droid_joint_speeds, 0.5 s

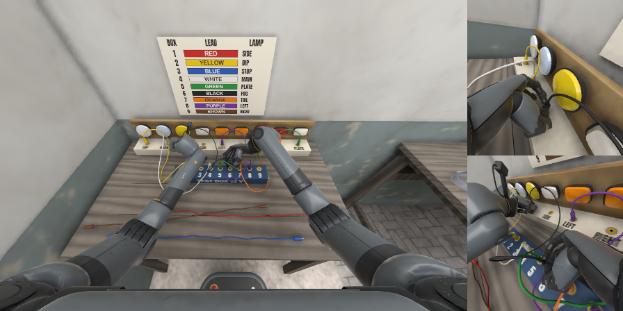R joints 33 13 -22 78 67 -78 25, 561 29 74, -59 56 -58, 80 49 -35, 0, tips 12 37 107, 25 57 111, 6 45 63, -14 43 56. L joints 26 11 -19 70 -26 -66 132, 722 260 56, 69 -16 -71, -11 -99 12, 1, tips 18 -35 108, 25 -59 109, 6 -45 63, -14 -43 56. Torso joints 738. Base. Head 0 49. Camera 127 0 631, 66 0 -75, 0 -100 0

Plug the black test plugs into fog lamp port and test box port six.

[-0.04, 0.04, 0.02, 0.07, 0.01, -0.03, 0.00, 1.00, 0.000, 0.000, 0.000, 0.000, 0.000, 0.000, 0.000, 0.000, 0.000, 0.000, 0.000, 0.000, 0.00, 0.00, 0.00, 0.00, 0.00, 0.00, 0.00, 1.00, 0.000, 0.000, 0.000, 0.000, 0.000, 0.000, 0.000, 0.000, 0.000, 0.000, 0.000, 0.000, 0.000, 0.000, 0.000, 0.000, 0.00, 0.00]
